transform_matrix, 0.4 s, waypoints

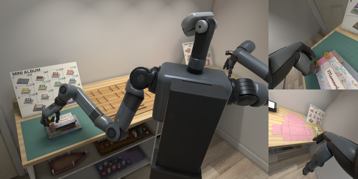R 537 -282 338, 0 0 -100, 100 0 0, 96, tips 17 -13 122, 29 106 123, 6 107 125, -18 107 121. L 10 698 94, 0 1 -100, 69 -72 0, 33, tips 17 -22 124, 26 -71 125, 6 -71 125, -13 -40 67. Base. Camera -700 115 847, 84 15 -52, 21 -97 7
right matrix: 0.000 1.000 0.000 0.537 1.000 0.000 0.001 -0.282 0.001 0.000 -1.000 0.338; gripper: 0.096; thumb: 0.017 -0.013 0.122; index: 0.029 0.106 0.123; middle: 0.006 0.107 0.125; ring: -0.018 0.107 0.121
left matrix: 0.723 0.691 0.001 0.010 0.691 -0.723 0.005 0.698 0.004 -0.003 -1.000 0.094; gripper: 0.033; thumb: 0.017 -0.022 0.124; index: 0.026 -0.071 0.125; middle: 0.006 -0.071 0.125; ring: -0.013 -0.040 0.067
base: 0.000 0.000 0.000

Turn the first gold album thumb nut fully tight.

right matrix: 0.000 1.000 -0.001 0.538 1.000 0.000 0.002 -0.282 0.002 -0.001 -1.000 0.338
left matrix: 0.521 0.853 0.007 0.018 0.853 -0.521 0.003 0.706 0.006 0.004 -1.000 0.116; index: 0.025 -0.072 0.125; ring: -0.013 -0.040 0.066
